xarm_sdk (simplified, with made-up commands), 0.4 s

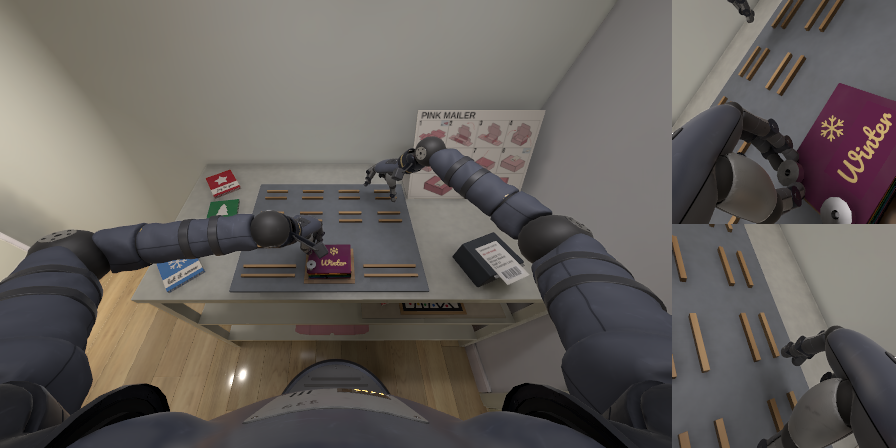R 681 -150 89, 1 2 -100, 71 71 2, 95, tips 16 -9 124, 24 102 126, 7 102 126, -10 40 66, -21 39 59. L 468 68 73, 0 1 -100, -89 47 1, 19, tips 16 -30 124, 24 -63 125, 6 -63 125, -10 -40 59, -21 -40 53. Base. Head 0 52. Camera 125 1 616, 61 0 -79, 0 -100 0
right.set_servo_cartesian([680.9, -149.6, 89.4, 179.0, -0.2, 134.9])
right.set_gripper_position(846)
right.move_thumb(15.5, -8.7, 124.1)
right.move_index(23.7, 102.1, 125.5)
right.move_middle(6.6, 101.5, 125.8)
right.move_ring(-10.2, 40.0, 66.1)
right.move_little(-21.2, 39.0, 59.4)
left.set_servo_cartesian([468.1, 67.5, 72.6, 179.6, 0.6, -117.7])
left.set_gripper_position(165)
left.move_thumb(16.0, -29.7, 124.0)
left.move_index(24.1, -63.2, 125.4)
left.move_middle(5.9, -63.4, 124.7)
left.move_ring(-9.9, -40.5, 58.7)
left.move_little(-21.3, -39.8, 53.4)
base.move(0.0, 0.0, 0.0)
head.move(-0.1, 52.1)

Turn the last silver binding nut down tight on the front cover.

right.set_servo_cartesian([681.1, -150.2, 89.1, 179.0, -0.3, 134.9])
right.set_gripper_position(842)
right.move_thumb(15.6, -8.8, 124.1)
right.move_index(23.7, 102.3, 125.6)
right.move_middle(5.9, 101.3, 125.5)
right.move_ring(-10.2, 40.0, 66.2)
right.move_little(-20.9, 39.0, 59.4)
left.set_servo_cartesian([467.0, 66.2, 72.7, 179.8, 0.1, -155.9])
left.set_gripper_position(32)
left.move_thumb(16.0, -38.7, 122.1)
left.move_index(23.2, -57.6, 124.2)
left.move_middle(5.9, -60.7, 123.8)
left.move_ring(-9.9, -41.5, 56.8)
left.move_little(-21.3, -40.8, 52.0)
head.move(0.0, 52.0)
